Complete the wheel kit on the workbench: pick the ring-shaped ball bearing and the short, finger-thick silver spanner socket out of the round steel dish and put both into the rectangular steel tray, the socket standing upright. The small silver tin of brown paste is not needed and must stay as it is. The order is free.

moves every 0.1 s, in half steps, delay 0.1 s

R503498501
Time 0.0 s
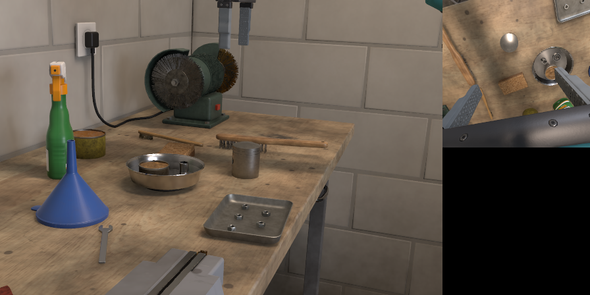C513 R510515533500600500467500406110

R496506493500502500500
R484516481500508500486
R466536462500518500500
R448556445500530500483
R439572432500540500500
R436578428498548501482
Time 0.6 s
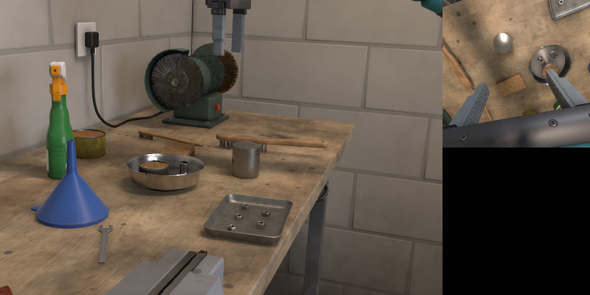C513 R506519529500600500460500408079

R438580430499552503500
R441580435499552503485
R444586438501552502500
R445594442500554500497
R448604445500550500500
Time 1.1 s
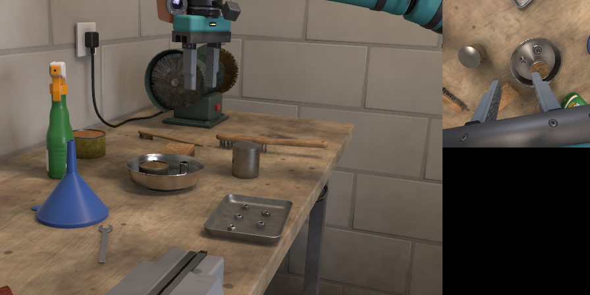C513 R494535516500600500433500426046

R454610450498546501500
R464606459498534501500
R476588472
R486560485
R494534494
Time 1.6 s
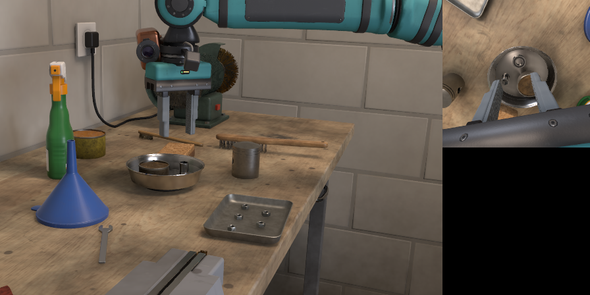C513 R485555506500600500415500448043

hold
hold
hold
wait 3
R505496501
R505494501
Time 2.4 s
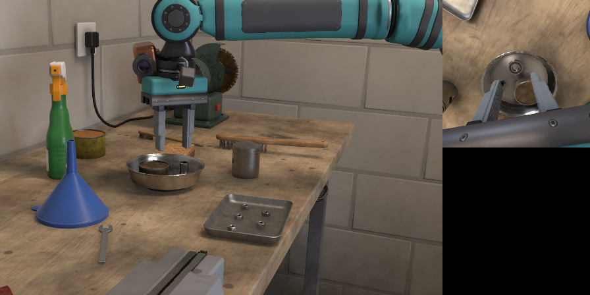C513 R484560505500600500414500449043

hold
hold
hold
hold
R504512502
R504528502
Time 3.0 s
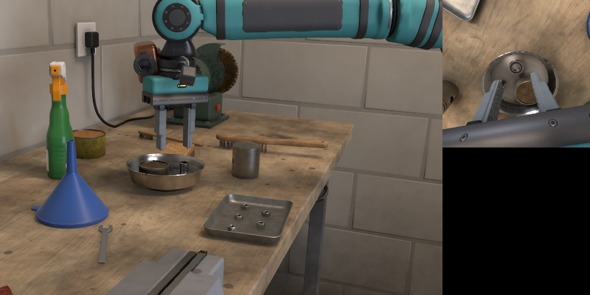C513 R484560505500600500414500449043

R502550503
R502562503
R501566502
R503562501
R503548501
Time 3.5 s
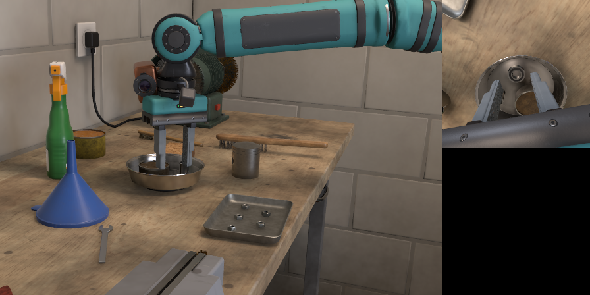C513 R484570506500600500414500449043

R503536501
hold
R503510501
hold
R503498501500500500496
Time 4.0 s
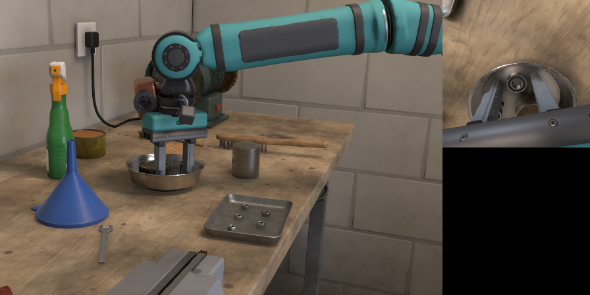C513 R484576506500600500414500449043

hold
R501496502500500500460
R501498502500500500461
hold
hold
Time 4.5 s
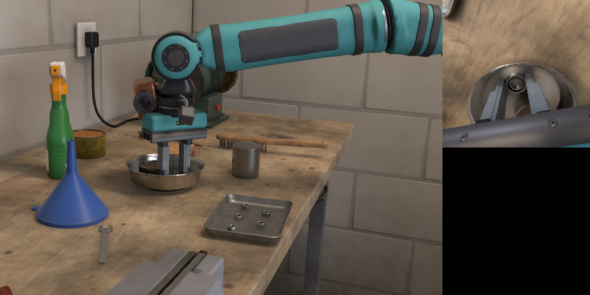C513 R484576506500600500414500449028

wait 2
R503482501
R504462500
R511434491500490500500
R522416478500476500500
R538424454500454500500
R552444434500434500500
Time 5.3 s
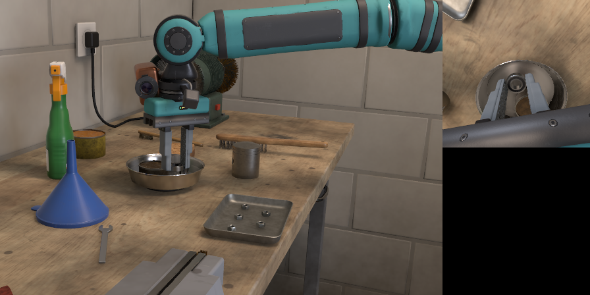C513 R486567504500600500418500443028

R559468423500420500500
R561484422500414500500
R558494426498414501500
R558496429498414501500
R557498431498414501500
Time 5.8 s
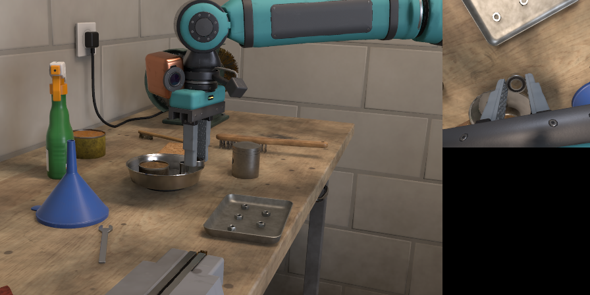C513 R496562490500600501457500410028

R556496430500412500500
R556498430499412498500
R557500427499414498500
R561504422499414498500
R564508420498418501500
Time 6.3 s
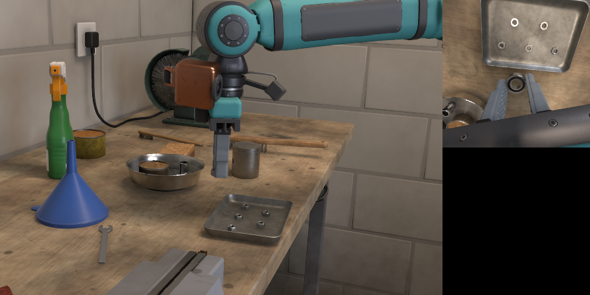C513 R506563476500600500514500401028

R558514426498432501500
R547518442500450500500
R531512463499470498500
hold
hold
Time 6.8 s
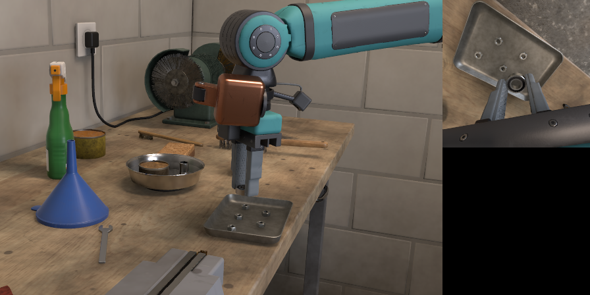C513 R516566464500600500550500414028

hold
hold
R506508490
R510518478
R516536467
R517546466
